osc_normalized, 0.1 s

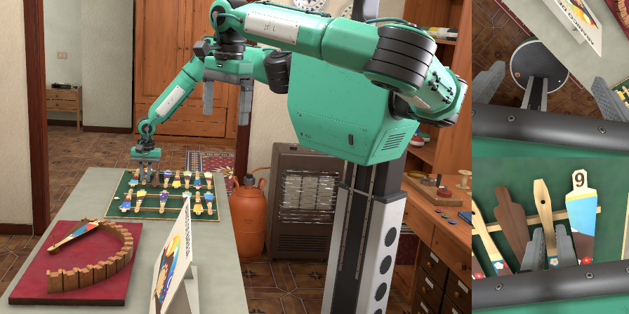R 211 -783 34, 1 -1 -100, 79 -61 1, 15. L 499 -9 460, 0 0 -100, 0 -100 0, 110. Base. Camera 1213 806 672, -65 -70 -27, -74 66 7

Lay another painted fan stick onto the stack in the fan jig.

[0.015, 0.010, 0.111, 0.000, 0.000, 0.000, 1.00, 0.000, 0.000, 0.000, 0.000, 0.000, 0.000, -1.00, 0.000, 0.000, 0.000]
